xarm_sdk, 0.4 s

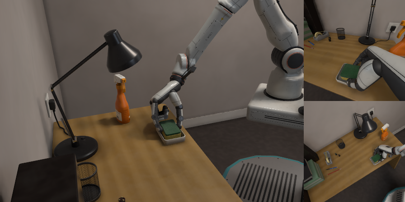R 437 447 45, -38 39 -84, 71 70 0, 36, tips 21 26 177, 22 105 178, 9 62 105, -14 58 93, -30 56 84. Camera -23 1364 638, 46 -78 -42, -87 -48 -5
arm.set_servo_cartesian([437.3, 446.8, 45.3, -179.8, -33.0, 134.3])
arm.set_gripper_position(225)
arm.move_thumb(21.3, 25.7, 176.5)
arm.move_index(21.7, 104.6, 177.9)
arm.move_middle(9.3, 61.8, 105.0)
arm.move_ring(-13.7, 57.6, 93.1)
arm.move_little(-30.2, 55.7, 84.1)

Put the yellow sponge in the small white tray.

arm.set_servo_cartesian([437.0, 446.4, 44.3, -179.7, -32.9, 134.2])
arm.set_gripper_position(295)
arm.move_thumb(21.6, 19.3, 176.2)
arm.move_index(20.7, 113.7, 177.8)
arm.move_middle(9.2, 61.8, 105.2)
arm.move_ring(-13.7, 57.6, 92.8)
arm.move_little(-29.7, 55.7, 83.9)
